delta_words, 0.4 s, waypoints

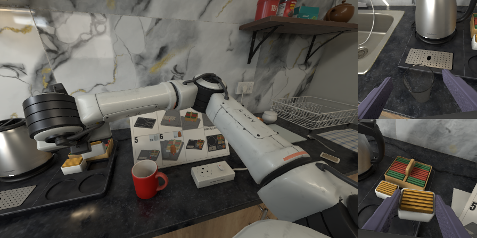R -280 247 362, -36 64 68, 89 0 46, 64. L -499 275 126, -44 65 62, 82 0 58, 98. Base. Head -46 24. Camera 407, 0 41 91, 100 0 0

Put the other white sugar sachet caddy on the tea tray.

R left 21 down 42 near 18 cw 12 close 10 L tipaway 0
